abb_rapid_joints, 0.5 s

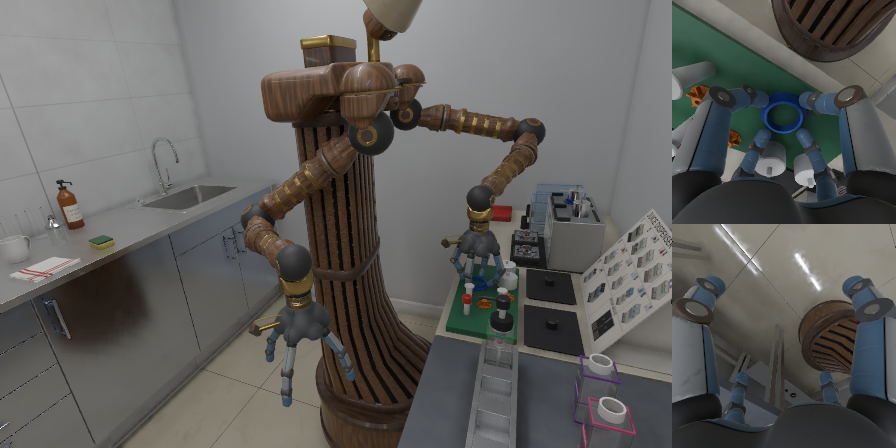R joints -6 -58 71 130 54 -97 -131, 3 -617 56, 0 0 -100, 0 100 0, 195, tips 0 -110 179, 109 0 179, 0 109 179, -109 0 179. L joints 10 80 -117 122 -114 73 -81, 372 -83 44, 0 0 -100, -95 32 0, 67, tips 0 43 179, 43 0 179, 0 -44 179, -43 0 179. Torso joints 362. Base. Camera 383 -1243 695, -37 86 -36, 93 36 -9
T_ROB_R: MoveAbsJ [-6.0,-58.0,71.1,129.7,54.0,-97.4,-131.3], vmax, fine, tool0;
T_ROB_R: g_MoveTo 195.4;
T_ROB_R: Set_thumb [0.0,-109.6,178.9];
T_ROB_R: Set_index [109.4,0.0,179.0];
T_ROB_R: Set_middle [0.0,109.4,179.0];
T_ROB_R: Set_ring [-109.4,0.0,179.0];
T_ROB_L: MoveAbsJ [10.2,79.8,-117.0,121.7,-113.8,73.5,-81.4], vmax, fine, tool0;
T_ROB_L: g_MoveTo 67.1;
T_ROB_L: Set_thumb [0.0,42.8,178.6];
T_ROB_L: Set_index [43.4,0.1,178.8];
T_ROB_L: Set_middle [0.0,-44.0,178.6];
T_ROB_L: Set_ring [-43.2,-0.3,178.5];
Set_torso [362.2];
Set_base [0.0,0.0,0.0];

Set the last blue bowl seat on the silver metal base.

T_ROB_L: MoveAbsJ [10.1,79.5,-117.4,121.3,-114.3,73.2,-81.3], vmax, fine, tool0;
T_ROB_L: g_MoveTo 41.3;
T_ROB_L: Set_thumb [0.0,27.0,173.8];
T_ROB_L: Set_index [21.9,0.2,171.8];
T_ROB_L: Set_middle [-0.1,-21.7,171.7];
T_ROB_L: Set_ring [-21.2,-0.1,171.8];
Set_base [0.0,-0.1,0.0];
